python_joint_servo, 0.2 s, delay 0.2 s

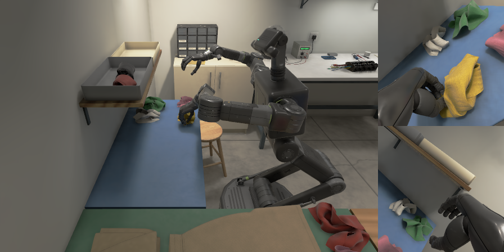R joints 113 101 -83 121 97 -36 1, 475 -388 1022, 53 19 -82, 77 28 57, 52, tips 15 13 124, 21 80 125, 4 80 125, -12 81 121, -28 83 109. L joints 107 -1 -102 95 57 -81 100, 486 -126 815, 2 -1 -100, -100 6 -2, 0, tips 16 -41 122, 21 -57 125, 4 -56 124, -12 -54 122, -28 -56 109. Torso joints 171. Base. Camera 480 1033 1538, -1 -84 -55, -100 1 0
right.servo_j([1.965, 1.768, -1.456, 2.105, 1.690, -0.621, 0.012])
right.gripper.move(0.052)
right.move_thumb(0.015, 0.013, 0.124)
right.move_index(0.021, 0.080, 0.125)
right.move_middle(0.004, 0.080, 0.125)
right.move_ring(-0.012, 0.081, 0.121)
right.move_little(-0.028, 0.083, 0.109)
left.servo_j([1.863, -0.025, -1.779, 1.664, 0.989, -1.417, 1.743])
left.gripper.move(0.000)
left.move_thumb(0.016, -0.041, 0.122)
left.move_index(0.021, -0.057, 0.125)
left.move_middle(0.004, -0.056, 0.124)
left.move_ring(-0.012, -0.054, 0.122)
left.move_little(-0.028, -0.056, 0.109)
torso.move(0.171)
base.move(0.000, 0.000, 0.000)

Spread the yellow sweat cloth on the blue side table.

right.move_thumb(0.015, 0.014, 0.124)
right.move_middle(0.004, 0.080, 0.126)
right.move_ring(-0.012, 0.082, 0.121)
right.move_little(-0.028, 0.084, 0.109)
left.servo_j([1.918, 0.024, -1.724, 1.719, 1.030, -1.455, 1.708])
left.move_thumb(0.017, -0.050, 0.120)
left.move_index(0.020, -0.049, 0.123)
left.move_middle(0.004, -0.054, 0.123)
left.move_ring(-0.012, -0.052, 0.122)
left.move_little(-0.028, -0.054, 0.109)
